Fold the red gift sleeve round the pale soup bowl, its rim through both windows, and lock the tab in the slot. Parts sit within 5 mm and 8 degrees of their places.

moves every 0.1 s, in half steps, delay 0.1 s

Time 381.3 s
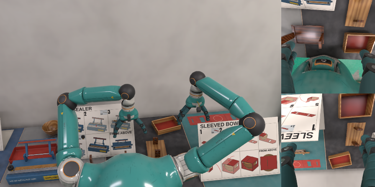C533 R554701495499600500400499491126t500425646i512574647m488574647e596661435 L476707481500600500600500510126t500575645i512426647m488426647e404668491

hold
E510499
E535496
E568493
E597490
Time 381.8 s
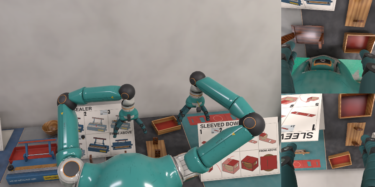C533 R554701495499600500400499491126t500425646i512574647m488574647e596661435 L476707481500600500600500510126t500575645i512426647m488426647e404668491

E612488
E608489
E585491
hold
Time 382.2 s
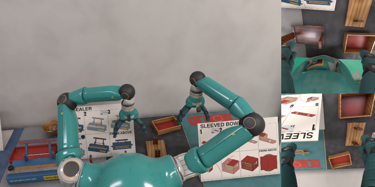C533 R554701495499600501400499491126t500425646i512574647m488574647e596661435 L476707481500600500600500510126t500575645i512426647m488426647e404668491

hold
hold
hold
hold
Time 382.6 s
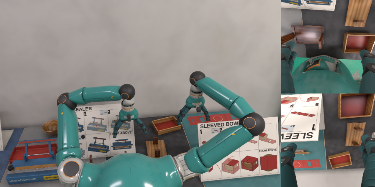C533 R554701495499600501400499491126t500425646i512574647m488574647e596661435 L476707481500600500600500510126t500575645i512426647m488426647e404668491

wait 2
R500498500 L500498500
R500488500e516508516 L500488500e505498504
R500472497e524506525 L500472497e507490504
R501458498502500501500e520490519 L501458498503500500500e507476501
R501448498503500500500e509470508 L501448498e508466496
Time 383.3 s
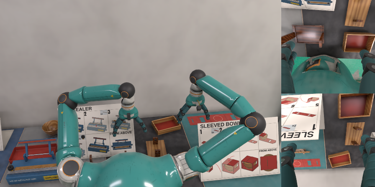C533 R555696495499600501400499491126t500425646i512574647m488574647e600660439 L476701480500600501600500509126t500575645i512426647m488426647e405666492

R500444497e503456500 L500444497e506460492
R500448497e498450493 L500448497e503458490
R500456497e496448489 L500458497502500501500e500460487
R500462497502500501500e496446486 L498462499e500462487
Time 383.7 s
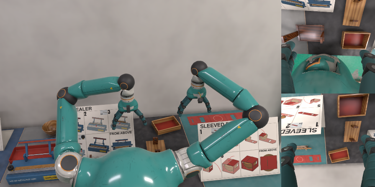C533 R555685494499600502400499491126t500425646i512574647m488574647e599650438 L476691480500600502600500510126t500575645i512426647m488426647e406657489

R501456498e493438481 L500456500e498458483
R500456500e488432480 L501456498e497456479
R500460500e484430479 L501460498e496460476
R499466502e481430479 L500466503e495464475
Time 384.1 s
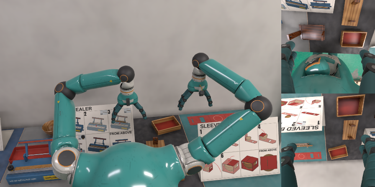C533 R555675494499600503400499491126t500425646i512574647m488574647e597636433 L476681479500600503600500509126t500575645i512426647m488426647e406647485

R499478504498500499500e479430482 L501478506498500499500e493472474
R499496507496500499500e483454496 L499496507496500499500e494492485
R499506507 Le497506497
L498508506
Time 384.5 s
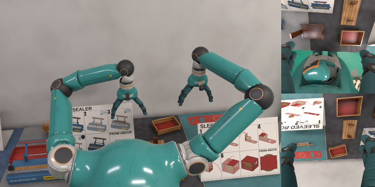C533 R554673495500600500400500491126t500425646i512574647m488574647e593625432 L475679481500600500600500510126t500575645i512426647m488426647e405645482

R502498501
hold
hold
hold
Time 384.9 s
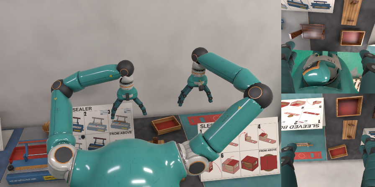C533 R555673495499600501400499491126t500425646i512574647m488574647e593626432 L476679481500600501600500509126t500575645i512426647m488426647e405645482

R504498501
R510496501502504504500
R516494500502506507500 L501498498
R520494501504506508500
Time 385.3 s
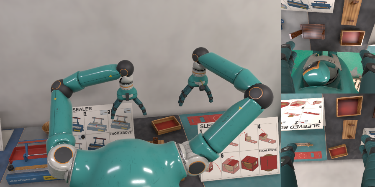C533 R556672495497600501400498492126t500425646i512574647m488574647e595628431 L475678481500600501600500510126t500575645i512426647m488426647e405645482

R526496503504508508500e522520490
R527498505504510511500e523524488
R529500506504510514500e529534490
R530506507503510518500e535544495
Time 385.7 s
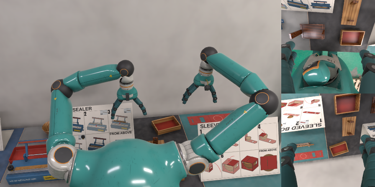C533 R562672496489599505401489499126t500425646i512574647m488574647e601634429 L475679481500600500600500510126t500575645i512426647m488426647e405645482

R532508508503510518500e535548498
R528514510500508518500e532552506
R521520515499508520500e530560514
R513524522498506522500e528564523
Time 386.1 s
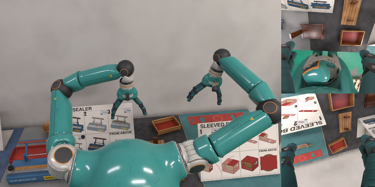C533 R567675498476597506403476505126t500425646i512574647m488574647e608646430 L476679481500600501600500510126t500575645i512426647m488426647e405645482

R502526525498502522500e523564532
R491532526495500519500e516566540
R477532530495496519500e508566553
R465536536493492518500e499562564
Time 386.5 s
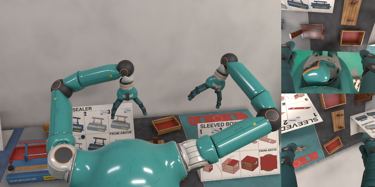C533 R566681504461592504408461507126t500425646i512574647m488574647e612660439 L476678481500600501600500510126t500575645i512426647m488426647e405645482

R451530540493488515500e487554572 Le502502501
R437526541494484510500e476544582
R427522543495480506500e466534584
R422518547499476504500e457524586
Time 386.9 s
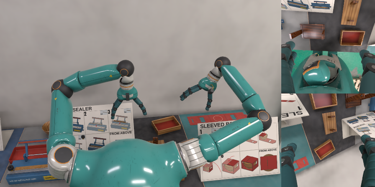C533 R555687512453588495412453500126t500425646i512574647m488574647e607670456 L476678481500600501600500509126t500575645i512426647m488426647e405645482

R418512551506470502500e448514584
R417508553513466497500e442502579
R414502550515466494500e435490578
R412500546515466492500e428482573
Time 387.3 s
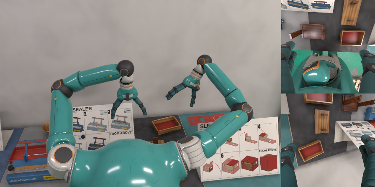C533 R537689523455589488414454477126t500425646i512574647m488574647e595671475 L476678481500600501600500509126t500575645i512426647m488426647e405645482

R411494541515466489500e425474565
R412488533517466486500e424466554
R417488527517468486500e425464547
R427484525518470484500e428460536
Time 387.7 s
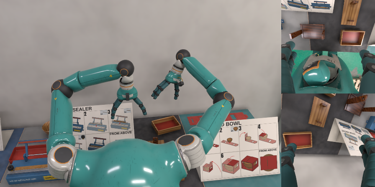C533 R518688532467594488420465451126t500425646i512574647m488574647e578665487 L476678481500600501600500510126t500575645i512426647m488426647e405645482

R435484524520472483500e432460529
R444482526520472483500e438460521
R454482527520472485500e443462515
R463482526519474487500e451468509
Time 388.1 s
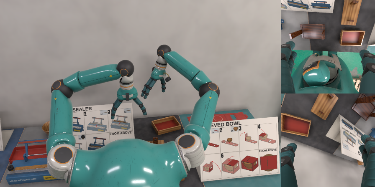C533 R504684538483598496431485429126t500425646i512574647m488574647e564656493 L475679481500600500600500510126t500575645i512426647m488426647e405645482

R471480523517476488500e459470505
R479488519513482490500e471480504
R484488516511486493500e477484502
R491490511507492495500
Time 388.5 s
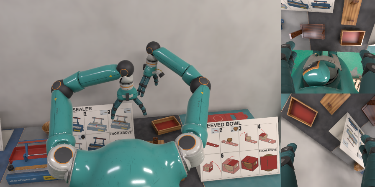C533 R499681543490599505442498419126t500425646i512574647m488574647e556651493 L475678481500600501600500510126t500575645i512426647m488426647e405645482

R496496505503496497500
hold
hold
hold
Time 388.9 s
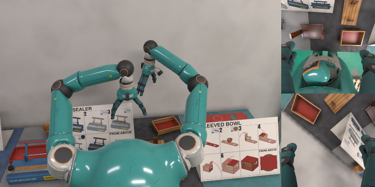C533 R499680543491599505443500418126t500425646i512574647m488574647e555651493 L476678481500600501600500510126t500575645i512426647m488426647e405645482

hold
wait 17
R499510502e499520510 L500508503498500499500
R499530504498500499500e494568532 L501524506496500499500e502534523
R501550506496500499500e492606548 L499540507e506558536
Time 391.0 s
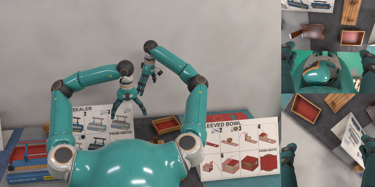C533 R499683543492600505443499418126t500425646i512574647m488574647e555657496 L476681481501600499600499510126t500575645i512426647m488426647e405648484

R502542504e497594541 L499538504e510560537
R501512498503500500500e505546522 L501520496e512538526
R501488490506500499500 L502500488504500501500e509514511
R501484490504500501500 L501494490504500501500
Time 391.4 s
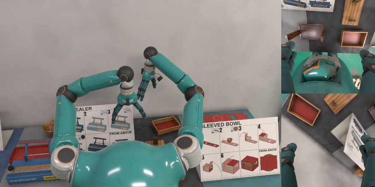C533 R499689544492600505443500418126t500425646i512574647m488574647e555670502 L476686481500600500600500510126t500575645i512426647m488426647e407658490

hold
L499506502
hold
Rt500503500i500497500m500497500 L496500502
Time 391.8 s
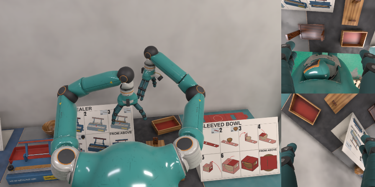C533 R499688543491599506443500418126t500425646i512574647m488574647e555669502 L476686481500600500600500510126t500575645i512426647m488426647e407657490

R500486500506500505500t500512500i500489500m500489500e511488493 L460500508503502500500e451484487
R499472504512500510500i500488500m500488500e524476486 L415502518506502499500e397468464
R499466504517500511500t500510499i500489499m500489499e533470483 L390500523507502501500e377462441
R499466504517500511500t500507499i500490499m500490499e531470482 L387502526507502501500e379462433
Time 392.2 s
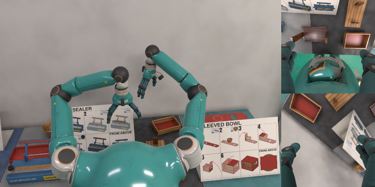C533 R499683544486598514443503418107t500437646i512561647m488561647e560665499 L461686484500600504600499508126t500575645i512426647m488426647e390652483

R501466506515500513500t500506500i500489500m500489500e532474480 L390500526507502501500e389468423
R502464504517500514500t500506500i500488500m500488500e529478480 L391500524506502502500e401494425
R501466506517500514500t500506500i500487498m500487498e530484483 L391500524506502502500e412512437
R501466506517500514500t500507500i500488495m500488495 L390502526507502501500
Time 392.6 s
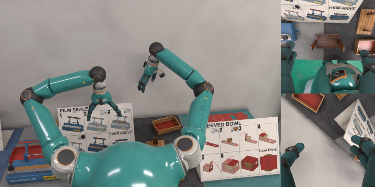C533 R499676545478594525442508419090t500443646i512550647m488550647e566660495 L440686489500600509600499507126t500575645i512426647m488426647e368650467

R502468507515500513500t500508500i500488490m500488490 L390502526507502501500
R501466506515498513500t500509500i500494493m500494493 L391500524507502501500
R501466506515500513500t500509496i500496494m500496494 L391500524507502501500
R501466506517500514500t500509492 L391502524509502502500
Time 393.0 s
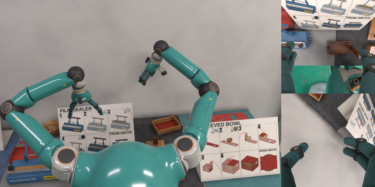C533 R498668547468587537442512420065t500454645i512536638m488536638e570659493 L413686495501599514600499505126t500575645i512426647m488426647e353656452

R502466507517500514500t500508491i500501500m500501500 L391502524507502504500e459512427
R501466506515500513500t500505501i500497499m500497499 L391500524506502502500
R501466506515500513500t500498504i500500499m500500499e515510494 L393502528507502501500
R501468506515500513500t500501497i500500499m500500499 L394506534507502501500
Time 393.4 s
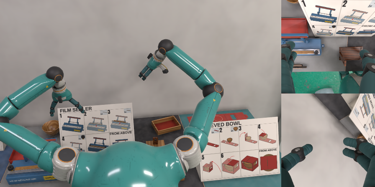C533 R498661548460580546440515421057t500461640i512535636m488535636e574660491 L393686500500598519600499503126t500575645i512426647m488426647e345659437

R499468507517500514500t500503497i500499500m500499500 L399508543507502501500
R502464507518500513500t500502495i500501500m500501500 L404508553509502502500
R502468507517500511500t500501497 L409514562509502502500
R501466506517500514500 L416516573509502502500
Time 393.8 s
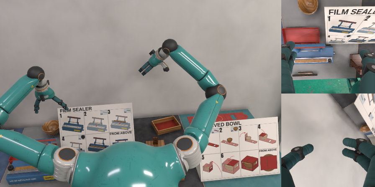C533 R499653550453569555439520423055t500463637i512535636m488535636e577661490 L371688510500597524600499502126t500575645i512426647m488426647e343661434

R499468507517500514500 L426520582507502501500
R501466506515500513500 L434522588507502501500e513510550
R501466506515500513500 L437524591509502502500
R501466506517500514500 L442524592509502502500
